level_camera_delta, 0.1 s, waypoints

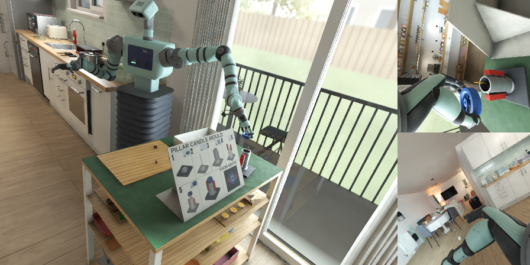R -750 393 1439, 34 20 -92, -94 -3 -35, 81, tips 13 -10 103, 18 89 104, 3 90 105. L 352 518 1192, 44 88 20, -40 -1 92, 53, tips 13 -6 105, 20 -72 105, 5 -72 105. Base. Camera 723, 7 42 91, 99 -16 0

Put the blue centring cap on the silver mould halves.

R500500500500500500500 L506511472499492499486t500495500i500501500m500502500 B500500500
